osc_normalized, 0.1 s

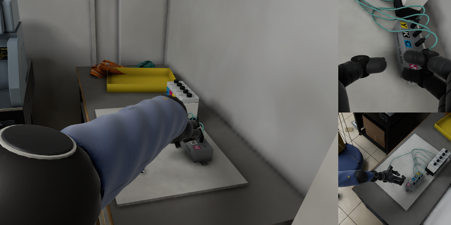R 925 84 115, 39 69 -61, 91 -19 37, 23, tips 0 -23 158, 15 22 160, -15 22 160. Base. Camera 599 -711 620, 31 85 -44, 95 -31 7

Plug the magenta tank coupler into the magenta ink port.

[-0.066, -0.012, 0.001, -0.094, 0.013, 0.067, 0.70, 0.000, 0.000, 0.000, 0.000, 0.000, 0.000, 0.000, 0.000, 0.000, 0.000, 0.000, 0.000]
